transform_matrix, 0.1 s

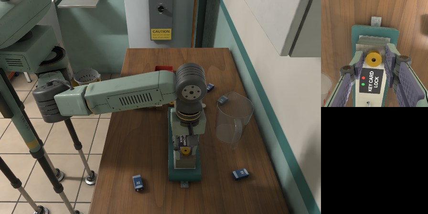R 748 -295 118, 0 0 -100, -98 -17 0, 34. Base. Camera 730 -742 702, -9 73 -68, 99 10 -2
matrix: 0.174 -0.985 0.005 0.748 -0.985 -0.174 -0.001 -0.295 0.002 -0.004 -1.000 0.118; gripper: 0.034
base: 0.000 0.000 0.000

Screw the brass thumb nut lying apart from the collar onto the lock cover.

matrix: 0.613 -0.790 0.004 0.748 -0.790 -0.613 0.001 -0.295 0.002 -0.004 -1.000 0.118
